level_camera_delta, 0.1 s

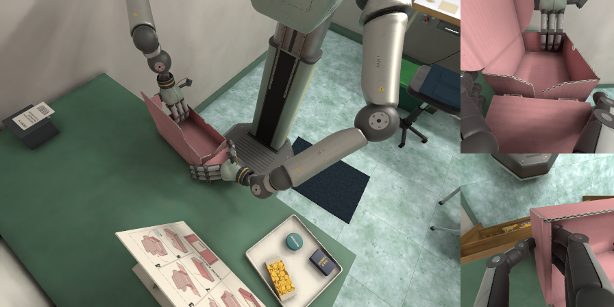R -157 765 662, 17 97 -16, 67 -23 -70, 3, tips 0 -10 142, 23 11 146, 0 11 146, -23 11 146. L -23 764 485, -73 26 63, 67 8 74, 126, tips 0 96 131, 23 -92 135, 0 -92 135, -23 -91 135. Base. Camera 1577, 6 84 54, 100 -7 0

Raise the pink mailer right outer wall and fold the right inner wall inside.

R500500500500500500497t500516493i500488495m500488495r500487494 L505500495500500500500t500500500i500500500m500499500r500499499 B500500500
